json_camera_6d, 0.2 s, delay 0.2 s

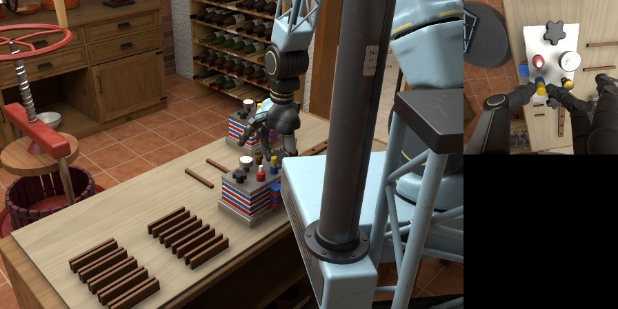R 115 8 1236, -5 82 56, -59 -48 65, 16, tips 0 -20 176, 30 108 169, 0 19 178, -30 108 169. Base. Camera 810, -1 -86 -51
{"arm": {"position": [0.115, 0.008, 1.236], "rotation": [-0.805, 0.302, -0.510, -0.591, -0.478, 0.650], "gripper": 0.016, "thumb": [0.000, -0.020, 0.176], "index": [0.030, 0.108, 0.169], "middle": [0.000, 0.019, 0.178], "ring": [-0.030, 0.108, 0.169]}, "base": [0.000, 0.000, 0.000]}

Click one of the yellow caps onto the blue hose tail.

{"arm": {"position": [0.115, -0.009, 1.229], "rotation": [-0.802, 0.305, -0.513, -0.595, -0.476, 0.648], "gripper": 0.022, "thumb": [0.000, -0.024, 0.176], "index": [0.030, 0.105, 0.171], "middle": [0.000, 0.024, 0.178], "ring": [-0.030, 0.105, 0.171]}, "base": [0.000, 0.000, 0.000]}
